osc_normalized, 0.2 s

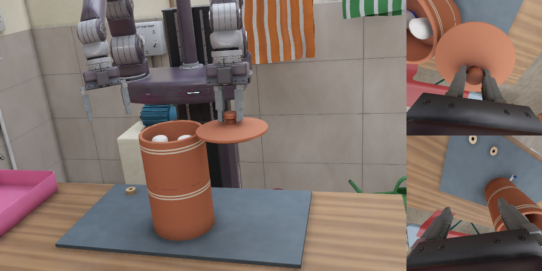R 458 -72 322, 16 12 -98, -57 82 1, 94. L 543 295 337, 18 1 -98, -5 100 0, 33. Base. Camera 1516 558 663, -89 -31 -34, -28 95 -11

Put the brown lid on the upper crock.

[0.000, 0.000, 0.000, 0.000, 0.000, 0.000, -1.00, -0.043, -0.202, 0.060, 0.000, 0.000, 0.000, 0.51, 0.000, 0.000, 0.000]
